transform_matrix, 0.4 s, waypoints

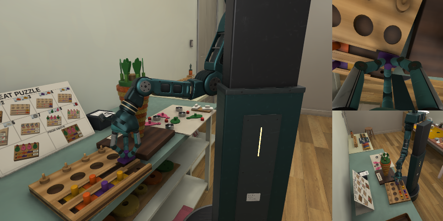R -111 440 824, 5 7 -100, 66 -75 -2, 14, tips 0 -14 152, 15 8 152, -12 7 152. Base. Camera -764 286 1185, 95 1 -30, 0 -100 -3
matrix: 0.746 0.664 0.051 -0.111 0.660 -0.748 0.070 0.440 0.085 -0.019 -0.996 0.824; gripper: 0.014; thumb: 0.000 -0.014 0.152; index: 0.015 0.008 0.152; middle: -0.012 0.007 0.152
base: 0.000 0.000 0.000

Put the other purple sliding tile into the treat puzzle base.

matrix: 0.745 0.664 0.062 -0.113 0.659 -0.747 0.085 0.436 0.102 -0.023 -0.994 0.814; gripper: 0.000; thumb: 0.000 -0.003 0.147; index: 0.000 0.000 0.144; middle: 0.003 -0.002 0.144
